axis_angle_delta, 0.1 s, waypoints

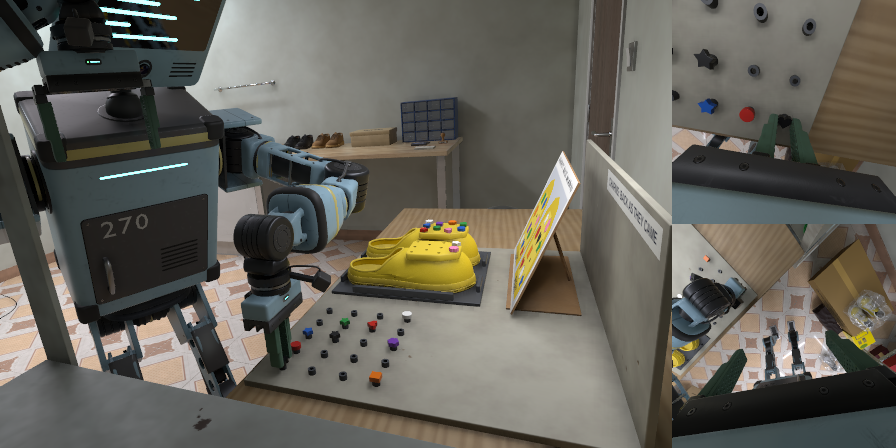R 419 -107 407, 0 0 -100, 0 -100 0, 110. L 506 59 37, 0 -1 -100, 48 -88 1, 18. Base. Camera 1091 -239 440, -77 58 -28, 62 78 -10

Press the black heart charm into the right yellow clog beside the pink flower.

right position: 0.0 0.0 0.1; rotation: -0.01 1.00 -0.04 0.1
left position: 0.0 0.0 0.3; rotation: -0.82 -0.51 -0.26 0.2; gripper: 0.0
base: -0.1 0.0 0.0
